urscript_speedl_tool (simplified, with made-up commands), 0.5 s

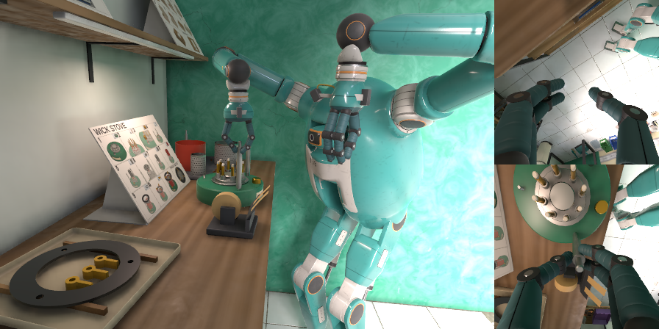R -19 193 978, 4 100 1, 100 -4 8, 5, tips 0 -12 144, 12 10 146, -12 10 146. L 203 129 644, -1 100 -1, 67 1 74, 35, tips 0 27 145, 12 -25 146, -12 -25 147. Base. Camera 386, 1 24 97, 100 -4 0

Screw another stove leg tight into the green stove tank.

right: speedl(in_tool([0.004, 0.001, 0.000, -0.02, -0.09, 2.01]), a=5)
right: rq_move(255)
right: set_thumb([0.000, 0.000, 0.000])
right: set_index([0.000, 0.000, 0.000])
right: set_middle([0.000, 0.000, 0.000])
left: speedl(in_tool([0.000, 0.000, 0.000, 0.00, 0.00, 0.00]), a=5)
left: rq_move(184)
left: set_thumb([0.000, 0.000, 0.000])
left: set_index([0.000, 0.000, 0.000])
left: set_middle([0.000, 0.000, 0.000])
set_base([0.000, 0.000, 0.000])
